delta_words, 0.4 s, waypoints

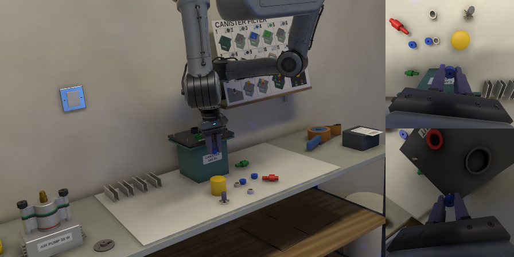R 38 435 1677, 0 100 1, -100 0 -4, 24. L 36 496 1441, 3 100 3, -95 3 -31, 24. Base. Camera 651, -3 27 96, 100 9 0

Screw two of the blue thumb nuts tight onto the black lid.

R right 0 close 10 L left 69 up 61 away 27 tipnear 1 cw 12 tipleft 1 close 10 B500500500
